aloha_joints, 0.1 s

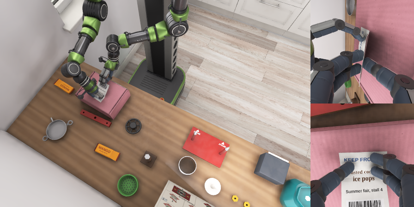R joints -10 13 75 39 -80 98, 537 -70 906, 0 0 -100, -5 -100 0, 24, tips 0 -21 145, 12 20 146, -12 20 146. L joints -53 -4 89 -18 -71 53, 458 -65 930, 88 -4 -47, -47 3 -88, 0, tips 0 8 144, 12 -4 146, -12 -6 146. Torso joints 799. Base. Camera 799 508 1965, -32 -22 -92, -46 88 -5
[-0.917, -0.069, 1.553, -0.309, -1.244, 0.928, 0.00, 0.000, 0.008, 0.144, 0.012, -0.004, 0.146, -0.012, -0.006, 0.146, -0.178, 0.222, 1.301, 0.688, -1.390, 1.716, 0.19, 0.000, -0.021, 0.145, 0.012, 0.020, 0.146, -0.012, 0.020, 0.146, 0.799, 0.000, 0.000, 0.000]

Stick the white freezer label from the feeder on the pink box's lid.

[-0.918, -0.069, 1.546, -0.308, -1.238, 0.930, 0.00, 0.000, 0.002, 0.142, 0.012, 0.004, 0.141, -0.012, 0.000, 0.143, -0.177, 0.225, 1.279, 0.692, -1.375, 1.703, 0.19, 0.000, -0.021, 0.145, 0.012, 0.020, 0.147, -0.012, 0.020, 0.147, 0.799, 0.000, 0.000, 0.000]
